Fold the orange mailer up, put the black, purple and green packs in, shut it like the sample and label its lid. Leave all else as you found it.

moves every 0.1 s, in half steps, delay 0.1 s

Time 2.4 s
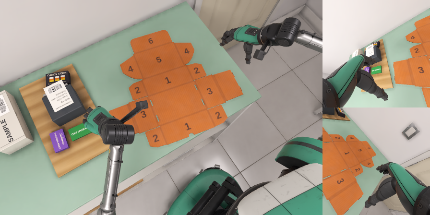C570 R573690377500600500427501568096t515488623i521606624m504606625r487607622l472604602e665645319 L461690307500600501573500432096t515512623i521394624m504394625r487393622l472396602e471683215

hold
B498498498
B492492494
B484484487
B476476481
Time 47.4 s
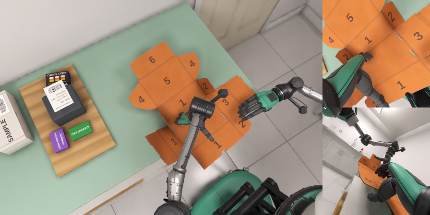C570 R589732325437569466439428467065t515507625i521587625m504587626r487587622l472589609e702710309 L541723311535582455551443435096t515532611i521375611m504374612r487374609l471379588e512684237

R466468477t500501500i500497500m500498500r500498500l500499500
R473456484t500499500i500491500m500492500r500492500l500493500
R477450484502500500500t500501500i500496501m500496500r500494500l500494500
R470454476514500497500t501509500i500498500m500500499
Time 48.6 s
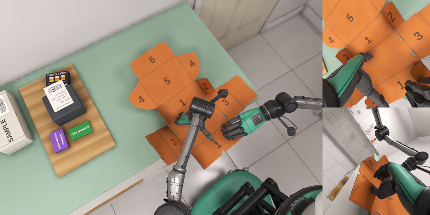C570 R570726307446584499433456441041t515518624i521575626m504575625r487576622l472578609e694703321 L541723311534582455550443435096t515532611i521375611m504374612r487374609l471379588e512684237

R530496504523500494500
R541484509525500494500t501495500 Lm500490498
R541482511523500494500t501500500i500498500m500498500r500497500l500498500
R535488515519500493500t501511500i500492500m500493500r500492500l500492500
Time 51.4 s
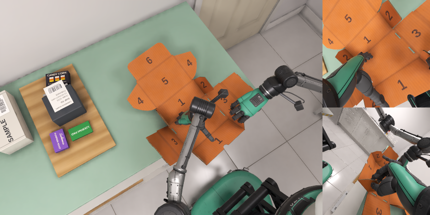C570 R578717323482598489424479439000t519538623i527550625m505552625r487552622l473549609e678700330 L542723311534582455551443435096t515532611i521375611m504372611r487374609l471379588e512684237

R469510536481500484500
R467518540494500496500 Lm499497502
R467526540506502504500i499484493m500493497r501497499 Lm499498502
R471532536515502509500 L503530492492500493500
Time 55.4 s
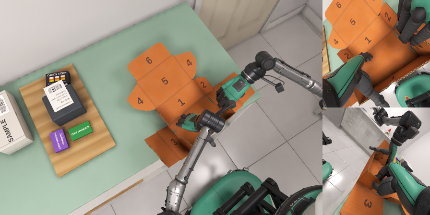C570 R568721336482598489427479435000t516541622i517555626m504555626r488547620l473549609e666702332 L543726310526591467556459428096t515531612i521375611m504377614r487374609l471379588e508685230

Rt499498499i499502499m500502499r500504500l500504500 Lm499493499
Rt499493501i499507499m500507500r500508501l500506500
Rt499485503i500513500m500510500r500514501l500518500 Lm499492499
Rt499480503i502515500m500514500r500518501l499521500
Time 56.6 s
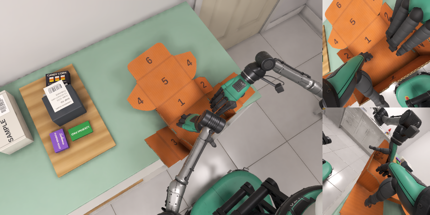C570 R568721336482598489427479435096t515487623i521604625m504604626r488601622l473599605e666702332 L543726309525591468556459428096t515532611i521375611m504376613r487374609l471379588e508685230

Rt500499500r500506499 Lt500497501
Rt500501500 Lm499489497
Rt502501500
R496502506498502498500t500500499
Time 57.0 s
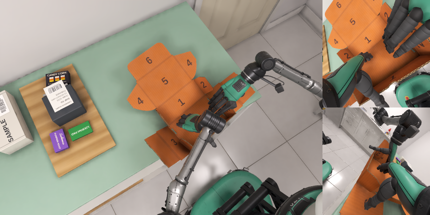C570 R568721336482598489427479435096t515485622i521609623m503609624r488610620l472606601e666702332 L543726309525591468556459428096t515533610i521375611m504376613r487374609l471379588e508686230

R495494508494506498500 Lt500495503
R495480512488512497500 Lt500494504
R497462516482518495500 Lm500489497
R498450520477524492500
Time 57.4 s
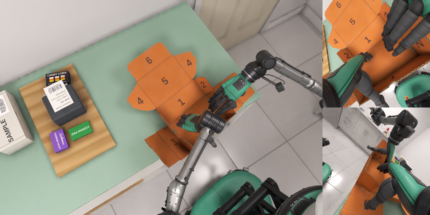C570 R568718336482597485423477441096t515485621i521609623m503609624r488610620l472606601e666701332 L543726309525591468556459428096t515533610i521375611m504375613r487374609l471379588e508686230

R500450522473528492500 Lm500488497
R500458526470528494500t500500501 L492528499t500495503
R498480532471528492500 L490528503m499488497
R495496540471528492500 L490528505
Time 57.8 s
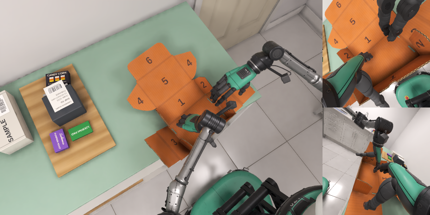C570 R569708340482594470412471462096t515484621i521609623m503609624r488610620l472606601e667699333 L543726309525591467556459428096t515532611i521375611m504376613r487374609l471379588e508685230

R495508544473528492500t500501500 L487528507t500495503m499487496
R495512544473528492500 L487528507m499485495
R493512544473528492500
R491510543472528494500 Lm499482493
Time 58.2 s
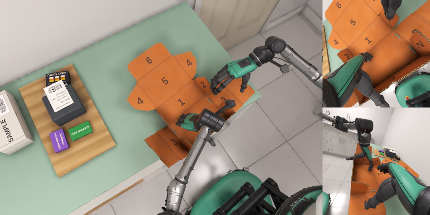C570 R569708347480587455405471486096t515485622i521609623m503609624r488610620l472606601e667699333 L542726310526591467556458428096t515531611i521375611m504379615r487374609l471379588e509685231

R491508543472526494500 Lm499481492
R491506543473526492500 Lm499480491
R489506543473528492500 Lm499479491
R489506541473528492500 Lm499479490
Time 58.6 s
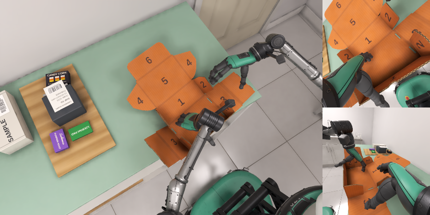C570 R567708355473577442404476513096t515485621i521609623m503609624r488610620l472606601e667700333 L542726310526591467556458428096t515531612i521375611m504377613r487374609l471379588e509685231

R489506541473528492500 Lt499496502m499481491
R487504543473528492500e500492504 Lm499481491
R487504543473528492500
R487502543473528492500 Lm499488496
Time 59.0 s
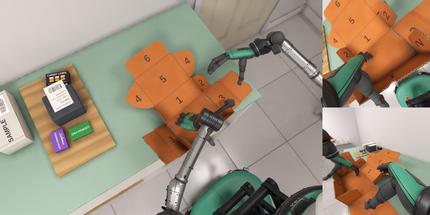C570 R566708362465568435407484533096t515485621i521609623m503609624r488610620l472606601e666699333 L542726310526591467556458428096t515531611i521375611m504370609r487374609l471379588e509686231

R485502543473528492500 Lt500497502i500501500m500497499r500504503l501503503
R483502543473528492500 Lt500494504i500502502m500502501
R482502545472528494500 Li500502501m500503501l501503503
R483500543472528494500 Lt500493504
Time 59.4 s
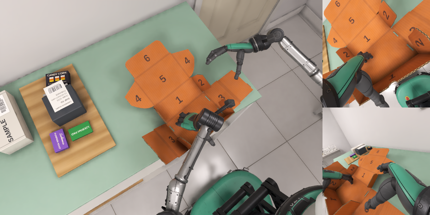C570 R563707370455556431415498553096t515485621i521609623m503609624r488610620l472606601e664698334 L542726311526591467556458428096t515533610i521377612m504372609r487378612l471381590e509686231

R482498545473528492500
R482496545473528492500
R482496545473528492500
R482496545473528492500
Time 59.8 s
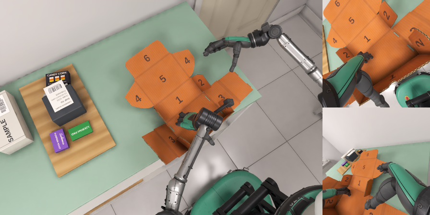C570 R560706378443545431428514568096t515485621i521609623m503609624r488610620l472606601e661696335 L542726311526591467555458428096t515533610i521377612m504373609r488378612l472382591e509686231

R480498547473528492500
R478496546472528494500
R478500544472528494500
R477504538473526492500
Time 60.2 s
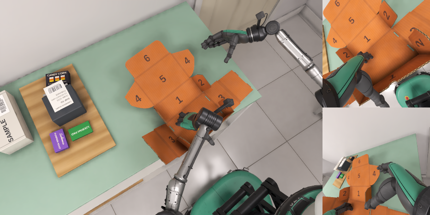C570 R556704387432534435443531576096t515485621i521609623m503609624r488610620l472606601e656693336 L542726311526591467555458428096t515533610i521377612m504373609r488378612l472382591e509686231

R474516526477524492500
R471526512478522494500
R470536504478522494500
R468538502478522494500
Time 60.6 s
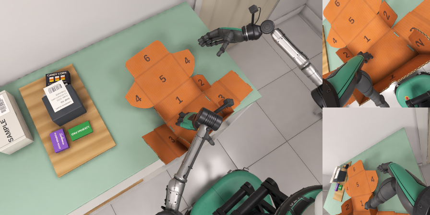C570 R551707392423527442458547578096t515485621i521609623m503609624r488610620l472606601e653693336 L542726311526591467555458428096t515533610i521377612m504373609r488378612l472382591e509686231

R468540500481522492500
R470538500480520494500e494502498
R480524502488512497500e494498500
hold
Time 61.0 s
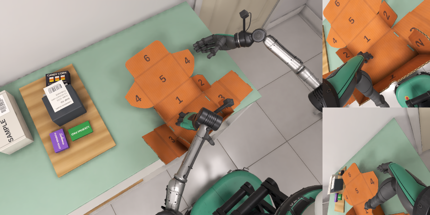C570 R545714391416522451471559575096t515485621i521609623m503609624r488610620l472606601e652694335 L542726311526591467555458428096t515532610i521377612m504373609r488378612l472382591e509685231

hold
hold
R496504502
R492504499
R469510488498498498500
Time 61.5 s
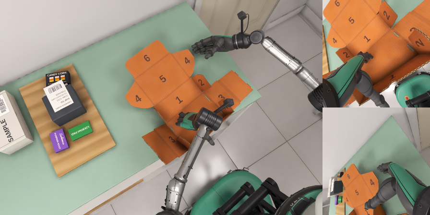C570 R545714391416522451472559576096t515485621i521609623m503609624r488610620l472606601e652694335 L542726311526591467555458428096t515532610i521377612m504373609r488378612l472382591e509685231

R444516472498496498500
R431514457500494500500
R434508451500492500500
R448504448502490500500
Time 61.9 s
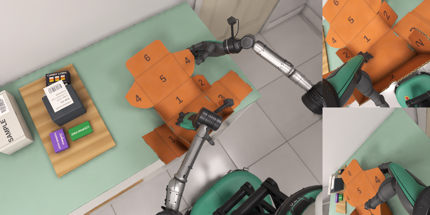C570 R533716383418522447469559574096t515485621i521609623m503609624r488610620l472606601e644695334 L542726311526591467555458428096t515532610i521377612m504373609r487378612l472382591e509685231

R464504447504486502500
R496506448508480505500
R522506448511472509500
R538508445515468511500e550522500
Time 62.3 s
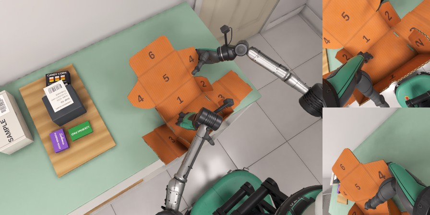C570 R532716372425523438457554573096t515485621i521609623m503609624r488610620l472606601e647698333 L542726311526591467555458428096t515532610i520377612m503373609r487378612l472382591e509685231

R541510443515468511500i501499500
R541510443515474513500
R542506451515480515500
R545504457515486517500
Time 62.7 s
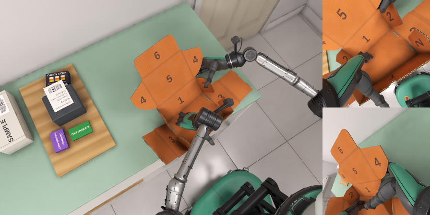C570 R542717360435524428440541569096t515485621i522608623m503609624r488610620l472606601e659704331 L542726311526591467555458428096t516532611i521377612m504373609r488378612l472382591e509685231

R547504462515488517500
R543502461513490517500i500501500
R539500461511492517500
R533496462505500514500
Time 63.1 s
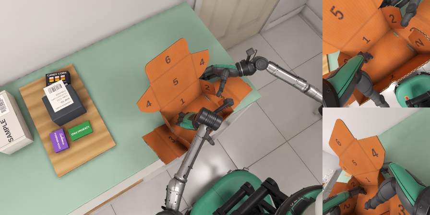C570 R551716351437523426431526567096t515485621i521610622m503609624r488610620l472606601e671708327 L542726311526591467555458428096t516532611i521377612m504373609r487378612l472382591e509685231

R527496464499506512500i500499500e558506482
R521500468499510518500i500498501e554512476
R516510473502512526500i500497501
R509516483506508525500
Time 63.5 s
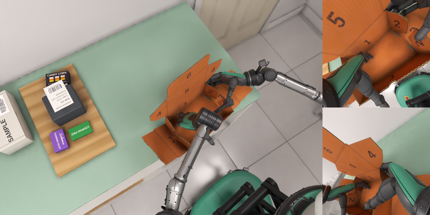C570 R556716345429516431433516572096t515485621i521611622m503610624r488611620l472606601e682711322 L542726311526591467555458428096t515532611i521377612m504373609r487378612l472382591e509685231

R503520492509502519500i500496501m501499500
R496520496507498511500i499497501
R492522495r500497501
R490524495t491499499i499497501
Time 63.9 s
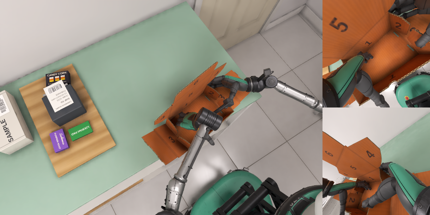C570 R557717343427512433433506574096t525486622i521610622m504610624r488611620l472606601e682716318 L542726311526591467555458428096t515532611i521377612m504373609r487378612l472382591e509685231

R489526493t488499499m500499500
Rt486498499i499496502
Rt484498499
Rt482498499i499495502
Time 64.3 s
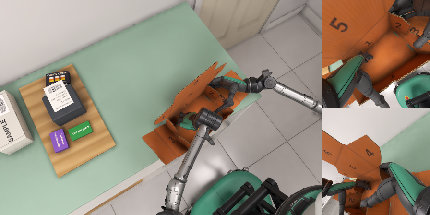C570 R556718343427512433433507574096t527484621i521611622m504609624r488610620l472606601e681717318 L542726311526591467555458428096t515532611i521377612m504373609r487378612l472382591e509685231

Rt481499499
R494520496t482502501i499495502m500498502l500497502
Rt487506502i500497501m500496501 L494522498487502491500
R494520498t488506502i500498501m500495501 L494518500483502487500
R492522499t489507502i499494502m500498500 L494518502481500484500
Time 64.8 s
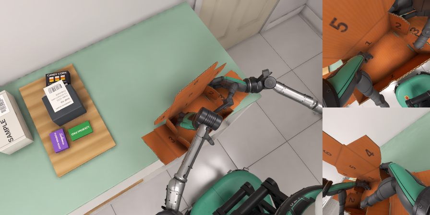C570 R556718343427512433433507574096t526487623i522611622m505608625r488610620l472603603e681717318 L541726311527590465554455429096t515530612i521378612m504373609r487378612l472382591e509685232

R492522499t489516503i499489504m499495501r500497501 L494518500481500484500
R492520499t490525503i499483505m499493501r500496501 L496520498
R492520501t490525502i499484504m499493501r500496501 L498522496487500491500t500498501r500495496l499497496
R492520499t490516502i498484505m500491501r500495501l500498501 Lt500498502i500500501
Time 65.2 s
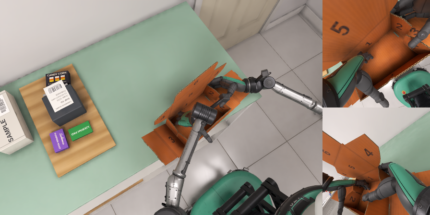C570 R555719344427512433433507574085t527505626i523605624m504604625r488606621l472603603e680717318 L541725312531587461552450431096t515526614i521379613m504374609r488379612l472382591e510685233

R492520497t490501500i498489503r500497501l500494503 Lt500497502i500500501m500500501r500496497l499497497
Rt491490499i498493502m500496500l500494503 Lt500497502i500501501m500500501
Rt492487499i498495501 Lt500508495i500495498m500499502l500501502
R498502502500500500500t491486499m499500500r500501500 L498502502500500500500m500499503l500500501
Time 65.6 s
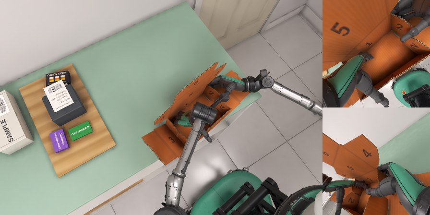C570 R555720345427512433433506574069t524515627i522599626m505598626r488603622l472597606e679718317 L541725312531587461552450431096t515523616i521380613m504375610r487374609l470379588e510685233

Rt491489499i499497500m500499500l500498501 Li501493497
Rm500499500 Lm500498502
Rt497499499 Li500500499
Rr500501500 Li500501500
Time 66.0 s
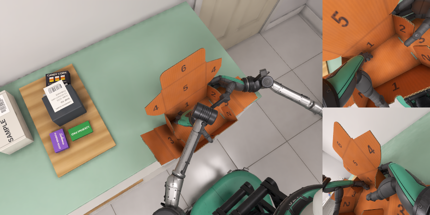C570 R554720345427512433433506574079t516503626i521597626m504597626r488604622l472595607e679718317 L540724312530588463553452430096t515532611i521374611m504376614r487374609l471380590e510685233

Rt499491499i500503500m500503500r500497499l500505498 Lm501498499
Rt500487498i501508499m500507500r500500499l500508496 Lm501497499
R498506498t500489498i501508498 L502510496492500493500
R501514490498498498500 L507516492485500489500m501497499
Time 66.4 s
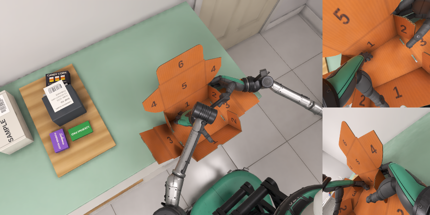C570 R554720345427512433433506574094t515494625i521603625m504602626r488602621l472600605e679718317 L540724312530587462553451431096t515532611i521375611m504376613r487374609l471380590e510685234

R501516490 L509520491485500487500m501497499
R500512494 L507522492
Ri500498501 L505522492491502491500m501500503
Ri499497501
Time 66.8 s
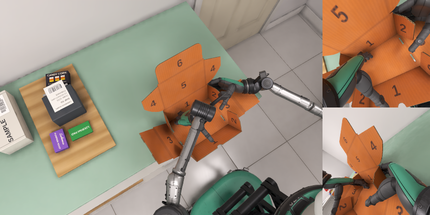C570 R555722343427512432433507574096t515490624i522607623m504604626r488604621l472603603e679719316 L541724312533585460552448433096t515532611i521375611m504373609r487374609l471380589e510685234

Rt500499500r500501500 Lm501500504
R498496504497504492500t500494497i499502499m500506498r500506499l500504497 L502520496485500489500m501501505
R497486510494512479500 L500516498479500484500
R494482520490520471500t500496498i500504498l500503498 L500516498477502482500m501501505
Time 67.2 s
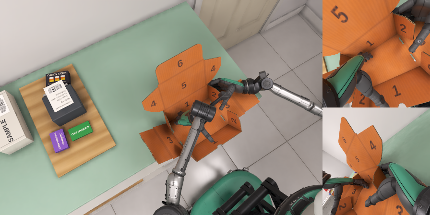C570 R555721344426515435436513576096t515485622i520609623m504608624r488608621l473604602e681715319 L541723312534584457552445434096t515532611i521375611m504373611r487374609l471380589e511684236

R492482527488522471500 L502520496481502484500m501501505
R483488539484520475500l499502499 L504524494483502487500
R476496550479520480500i501500500 L505526492
R481498559481518484500i501500501l499503498
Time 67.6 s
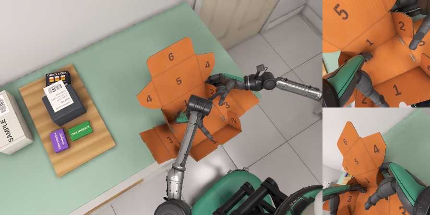C570 R552719352420522444451532581096t515485621i520610622m504610624r488609620l472605602e681703327 L540723313536581454550442436096t515532611i521375611m504374612r487374609l471380589e512683238

R497500558485512489500l499503498 Lm501501504
R528502558489508491500i501499501
R556502557i500498501m500499501r500499500l500502499
R572496552500500500500t500505502i500492503m500494502r500493501l500494503
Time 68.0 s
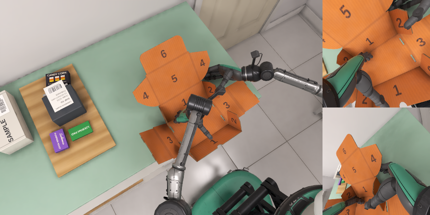C570 R555719362418522447459541581096t515485621i521610623m504610624r488609620l472606601e681701328 L540723313535582454550442436096t515532611i521375611m504375612r487374609l471380589e512683238

R571492544504494500500t500511503i500487502m500488501r500488501l500490506 Lm502499504
R560480529512488501500t500511503i500487502m500488501r500490501l500491505e535482495 L507528492
R549470512522480504500i500490500m500488500r500489500l500497502 L504528494
R542464501528474504500i500490500m500488500r500488500l500497501 L500528500
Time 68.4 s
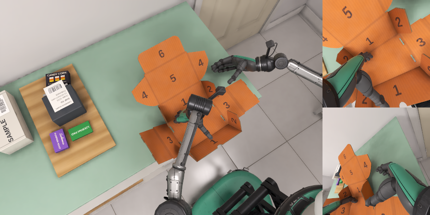C570 R569716369421525444454536581087t515494624i521595626m504598625r488598621l472597606e688698327 L540723313535582454551442436096t515532611i521375611m504376613r487374609l471380589e512684238

R538462497528472504500t500505500i500488500m500488500r500488500l501493503 L496528506
R531466494528472504500t500509500i500488500m500488500r500487500l501491503 L493528511m502496501
R521472492528472504500t500511500i500489500m500488500r500488500l500490502 L493528511m502492499
R509480487530472504500t500511500i500495500m500495500r500495500l500488501 L493528511489500489500m502488497
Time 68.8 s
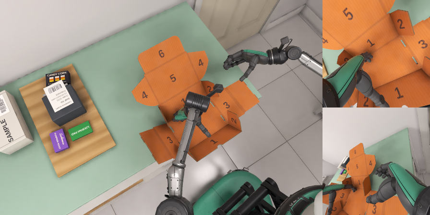C570 R577708367432535436438518576065t515502625i521582625m504583625r488583621l473589609e690697326 L538723316536581453550441437096t515532611i521378612m503384618r487374609l471380589e514683241

R497488484530474504500t500511500i500495500m500495500r500495500l500490500 L491526513m503486497
R493492481528474502500t500510500m500497500l500496500 L491526513i501494498m503481493
R491494481526472502500t500501500i500497500m500498500l500498500 Li501491496m503479491
R494492479528472504500t501510499i500492499m500495499 Li502489495m503477490
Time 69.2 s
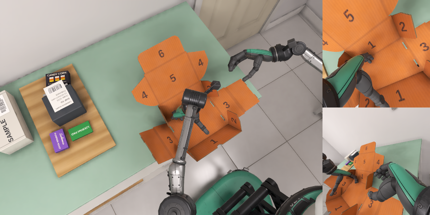C570 R578705362444548433424501565047t515515625i521576626m504576625r488576621l473579609e688698327 L537723318537580453550440437096t515532611i520382615m504386618r487374609l471380589e515682242

R494492479528472504500t500503500i500499500m500499500 Li502489494m502478491
R494492479528474504500t500508499i500497500m500498500 Li502489494m501479490
R494494479528474502500t500499500i500504500m500501500 Li502490494m501479490
R494492479528474502500t500499500m500501500 Li502490494m500479490
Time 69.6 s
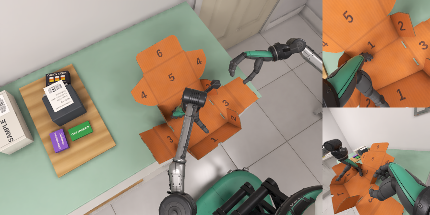C570 R578704357455560434413487548038t515520624i521572625m504574625r488576621l473578609e685698329 L537723318537580453550441437096t515532611i520378613m506379614r487374609l471380589e515682242

R492494479528472504500i500503500 Li502490494m500479490
R492494479528472504500 Li503490494m500479490
R492494479528472502500e487490507 Lm499478490
R492492479528472502500 Lm499478489
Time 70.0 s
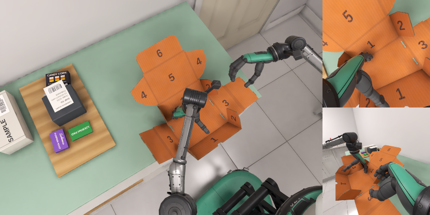C570 R578702351466573440406477526042t515519624i521575625m504575625r488576621l473578609e682698330 L538723318537580453550441437096t515532611i520376612m505378613r487374609l471380589e515682242

R494492479528474504500 Li503490494
R492498477526474504500 Li502495496m498480490
R492500475526474502500 Li500499499
R490504473526476502500 Li499501500m498483493
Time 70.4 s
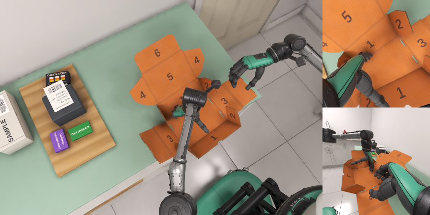C570 R578700346474583450404472502042t515518624i521575625m504575625r488576621l473578609e679697331 L537723319536581454550441436096t515532611i523369608m505373610r487374609l471380589e515682242

R488508471524478504500 Li499502501m498484494
R486512471522478504500 Li499504502
R486512469522478502500 Li499505503m498485495
R488512471524478502500 Li499505503
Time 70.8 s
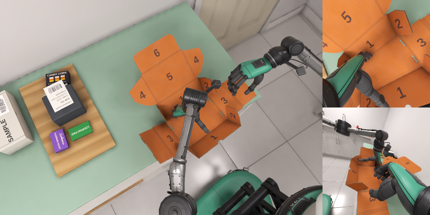C570 R577702340480590462406471482042t515518624i521575625m504575625r488576621l473578609e677697332 L537723319536581454550441436096t515532611i522372609m505373610r487374609l471380589e515682242

R488510469524478502500 Lm498486496
R488510469522478504500 Lm498486496
R488512469522478504500 Lm498487497
R488514469522478502500
